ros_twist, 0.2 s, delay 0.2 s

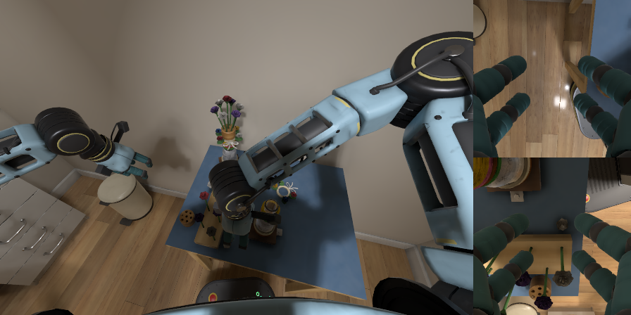R 273 -28 173, -1 -9 -100, -95 31 -2, 36, tips 19 -26 131, 19 26 131, -19 26 131, -19 -25 131. L 453 270 222, 29 -8 -95, -26 -96 0, 41, tips 19 29 132, 19 -29 131, -19 -28 131, -19 28 131. Base. Camera 129 -4 649, 63 -5 -78, -7 -100 0

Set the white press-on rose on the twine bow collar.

right_twist: {linear: {x: -0.020, y: 0.043, z: -0.119}, angular: {x: 0.10, y: -0.08, z: -0.70}}
right_gripper: {position: 0.035}
right_thumb: {thumb_x: 0.000, thumb_y: 0.000, thumb_z: 0.000}
right_index: {index_x: 0.000, index_y: 0.000, index_z: 0.000}
right_middle: {middle_x: 0.000, middle_y: 0.000, middle_z: 0.000}
right_ring: {ring_x: 0.000, ring_y: 0.000, ring_z: 0.000}
left_twist: {linear: {x: 0.000, y: 0.000, z: 0.000}, angular: {x: 0.00, y: 0.00, z: 0.00}}
left_gripper: {position: 0.040}
left_thumb: {thumb_x: 0.000, thumb_y: 0.000, thumb_z: 0.000}
left_index: {index_x: 0.000, index_y: 0.000, index_z: 0.000}
left_middle: {middle_x: 0.000, middle_y: 0.000, middle_z: 0.000}
left_ring: {ring_x: 0.000, ring_y: 0.000, ring_z: 0.000}
cmd_vel: {linear: {x: 0.000, y: 0.000}, angular: {z: 0.00}}
